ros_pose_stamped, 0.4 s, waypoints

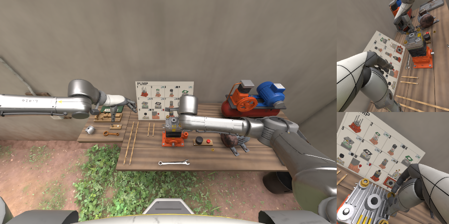R 587 -69 217, -3 3 -100, 99 -10 -3, 2, tips 18 39 122, 19 65 124, 7 49 67, -11 46 60. L 548 235 280, 0 0 -100, -62 79 0, 104, tips 9 10 133, 25 -111 135, 7 -113 136, -11 -113 132. Base. Head 0 49. Camera 134 1 781, 66 0 -75, 0 -100 0
right_pose: {position: {x: 0.5871, y: -0.0693, z: 0.2166}, orientation: {x: -0.742, y: -0.670, z: -0.001, w: 0.021}}
right_gripper: {position: 0.0021}
right_thumb: {thumb_x: 0.0177, thumb_y: 0.0387, thumb_z: 0.1221}
right_index: {index_x: 0.0187, index_y: 0.0655, index_z: 0.1238}
right_middle: {middle_x: 0.0073, middle_y: 0.0486, middle_z: 0.0674}
right_ring: {ring_x: -0.0108, ring_y: 0.0464, ring_z: 0.0601}
left_pose: {position: {x: 0.5480, y: 0.2348, z: 0.2798}, orientation: {x: -0.327, y: 0.945, z: 0.000, w: 0.001}}
left_gripper: {position: 0.1037}
left_thumb: {thumb_x: 0.0087, thumb_y: 0.0101, thumb_z: 0.1330}
left_index: {index_x: 0.0247, index_y: -0.1112, index_z: 0.1353}
left_middle: {middle_x: 0.0067, middle_y: -0.1127, middle_z: 0.1356}
left_ring: {ring_x: -0.0113, ring_y: -0.1130, ring_z: 0.1316}
base: {forward: 0.0000, left: 0.0000, turn_left: 0.000}
head: {pan: 0.001, tilt: 0.850}

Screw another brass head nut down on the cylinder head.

right_pose: {position: {x: 0.5882, y: -0.0688, z: 0.2198}, orientation: {x: -0.636, y: -0.771, z: -0.001, w: 0.029}}
right_gripper: {position: 0.0049}
right_thumb: {thumb_x: 0.0176, thumb_y: 0.0369, thumb_z: 0.1222}
right_index: {index_x: 0.0185, index_y: 0.0677, index_z: 0.1241}
right_middle: {middle_x: 0.0073, middle_y: 0.0486, middle_z: 0.0673}
right_ring: {ring_x: -0.0108, ring_y: 0.0455, ring_z: 0.0606}
left_pose: {position: {x: 0.5482, y: 0.2351, z: 0.2796}, orientation: {x: -0.327, y: 0.945, z: 0.000, w: 0.001}}
left_gripper: {position: 0.1031}
left_thumb: {thumb_x: 0.0092, thumb_y: 0.0095, thumb_z: 0.1331}
left_index: {index_x: 0.0247, index_y: -0.1122, index_z: 0.1352}
left_middle: {middle_x: 0.0066, middle_y: -0.1126, middle_z: 0.1358}
left_ring: {ring_x: -0.0113, ring_y: -0.1132, ring_z: 0.1315}
base: {forward: 0.0000, left: -0.0001, turn_left: 0.000}
